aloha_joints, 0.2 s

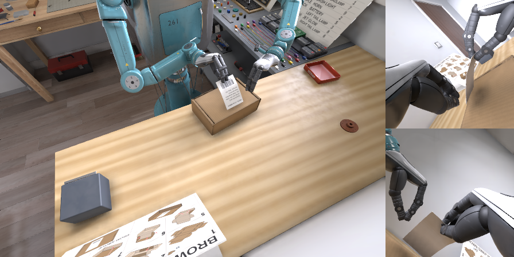R joints 35 15 -80 116 -73 -83 77, 469 -3 902, 90 0 -44, 44 0 90, 0, tips 15 41 124, 21 53 125, 4 52 125. L joints 79 51 -90 100 -20 16 88, 539 71 873, 23 -57 -79, -30 73 -62, 0, tips 15 -41 124, 21 -51 125, 4 -49 124. Torso joints 226. Base. Camera 867 -354 1369, -48 25 -84, 51 86 -4
[1.381, 0.883, -1.579, 1.738, -0.345, 0.279, 1.542, 0.00, 0.015, -0.041, 0.124, 0.021, -0.051, 0.125, 0.004, -0.049, 0.124, 0.610, 0.269, -1.389, 2.027, -1.273, -1.449, 1.345, 0.00, 0.015, 0.041, 0.124, 0.021, 0.053, 0.125, 0.004, 0.052, 0.125, 0.226, 0.000, 0.000, 0.000]

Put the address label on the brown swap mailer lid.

[1.381, 0.883, -1.579, 1.739, -0.345, 0.279, 1.542, 0.01, 0.015, -0.043, 0.123, 0.021, -0.048, 0.124, 0.004, -0.049, 0.124, 0.610, 0.277, -1.389, 2.029, -1.270, -1.443, 1.352, 0.00, 0.016, 0.052, 0.120, 0.020, 0.046, 0.122, 0.004, 0.047, 0.122, 0.226, 0.000, 0.000, 0.000]
